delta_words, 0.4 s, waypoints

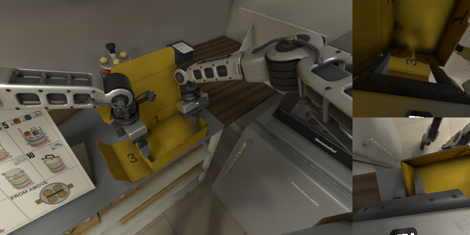R 86 487 363, 26 90 -35, -80 0 -61, 16. L -126 434 268, 0 100 1, 60 1 -80, 106. Base. Head -10 50. Camera 518, 0 77 64, 100 0 0

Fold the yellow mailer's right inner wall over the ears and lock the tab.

R right 7 down 3 away 1 tipnear 1 tipright 1 close 8 L left 2 down 10 near 1 tipnear 1 open 1 B500500500
